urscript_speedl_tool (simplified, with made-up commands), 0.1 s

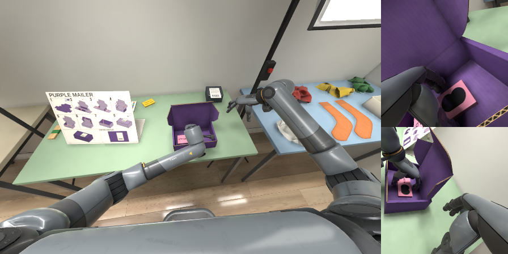R 255 490 467, 0 100 0, -78 0 62, 96, tips 17 -10 123, 29 104 124, 6 104 125, -18 103 121. L 16 641 423, -1 100 3, 12 3 -99, 70, tips 17 -3 124, 27 -90 125, 6 -90 125, -13 -40 66. Base. Head -4 52. Camera 662, 0 79 61, 100 0 0

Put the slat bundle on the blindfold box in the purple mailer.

right: speedl(in_tool([0.000, 0.000, 0.000, 0.00, 0.00, 0.00]), a=5)
right: rq_move(1)
right: set_thumb([0.000, 0.000, 0.000])
right: set_index([0.000, 0.000, 0.000])
right: set_middle([0.000, 0.000, 0.000])
right: set_ring([0.000, 0.000, 0.000])
left: speedl(in_tool([0.007, 0.014, -0.189, 0.00, 0.00, 0.00]), a=5)
left: rq_move(68)
left: set_thumb([0.000, 0.000, 0.000])
left: set_index([0.000, 0.000, 0.000])
left: set_middle([0.000, 0.000, 0.000])
left: set_ring([0.000, 0.000, 0.000])
set_base([0.000, 0.000, 0.00])
set_head([0.00, 0.00])
